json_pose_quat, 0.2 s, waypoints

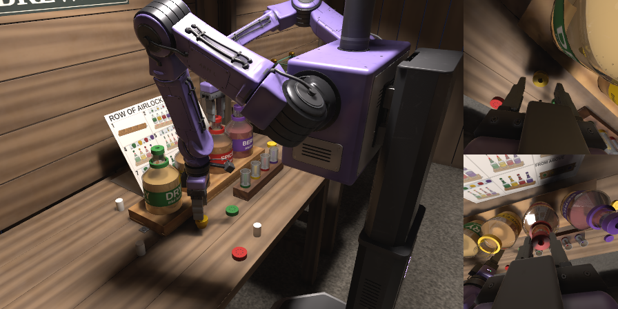R 504 -73 238, 0 0 -100, -6 -100 0, 36. L 367 187 66, 0 0 -100, 52 -85 0, 60. Base. Camera -189 795 671, 52 -72 -46, -81 -58 -1
{"right": {"position": [0.504, -0.073, 0.238], "rotation": [0.002, -1.000, 0.029, 0.002], "gripper": 0.036}, "left": {"position": [0.367, 0.187, 0.066], "rotation": [0.000, -0.963, -0.270, 0.001], "gripper": 0.060}, "base": [0.000, 0.000, 0.000]}

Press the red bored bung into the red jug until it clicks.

{"right": {"rotation": [0.002, -1.000, 0.030, 0.002], "gripper": 0.026}, "base": [0.000, 0.000, -0.001]}
